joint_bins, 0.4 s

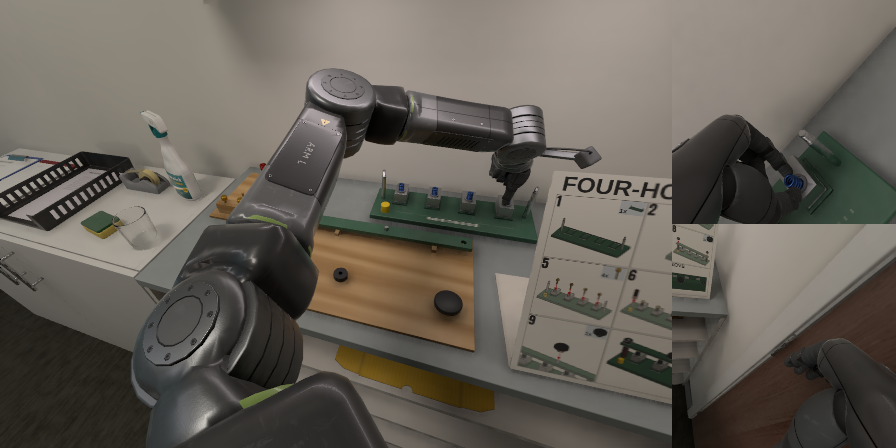R joints 119 82 -64 120 -85 102 -142, 349 -363 311, 0 0 -100, 100 0 0, 96, tips 15 -12 123, 21 106 124, 4 106 125, -13 107 122, -28 104 102. L joints 111 48 -120 77 68 -56 68, 642 388 69, 3 2 -100, -89 -46 -3, 3, tips 15 -34 124, 16 -61 126, 6 -44 66, -10 -42 59, -22 -40 54. Torso joints 246. Base. Head 62 39. Camera 73 75 492, 31 69 -66, 88 -47 -7

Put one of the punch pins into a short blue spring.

128 128 128 128 128 128 128 255 128 128 128 128 128 128 128 128 128 128 128 128 128 128 128 132 129 128 129 131 125 125 30 128 131 128 127 125 128 128 129 130 128 128 130 128 128 130 128 128 128 128 128 128
